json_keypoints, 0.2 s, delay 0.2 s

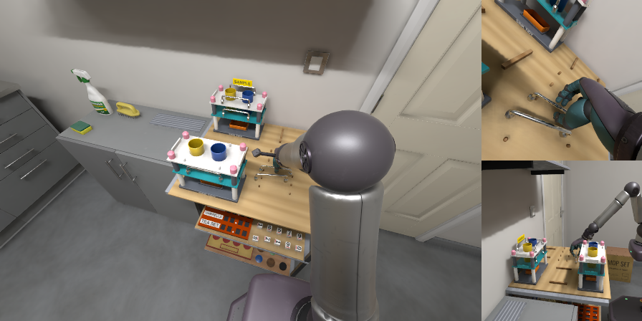R 560 177 888, 3 1 -100, 99 11 3, 20, tips 15 29 124, 24 64 126, 6 64 125, -10 40 65, -22 39 59. Base. Camera 17 177 1517, 64 19 -75, 28 -96 0
{"arm": {"points": [555.9, 175.7, 1007.5, 539.9, 174.5, 887.0, 579.2, 178.7, 888.2], "thumb": [14.6, 29.1, 124.4], "index": [23.9, 63.6, 125.7], "middle": [6.2, 63.6, 125.0], "ring": [-9.9, 40.0, 65.5], "little": [-21.7, 39.3, 59.1]}, "base": [0.0, 0.0, 0.000]}

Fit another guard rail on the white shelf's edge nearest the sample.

{"arm": {"points": [555.7, 176.3, 1007.0, 544.4, 175.5, 886.6, 574.5, 178.8, 887.6], "thumb": [14.7, 34.7, 124.5], "index": [23.7, 59.6, 125.1], "middle": [6.2, 59.0, 125.3], "ring": [-9.9, 40.1, 65.7], "little": [-21.5, 39.3, 59.4]}}
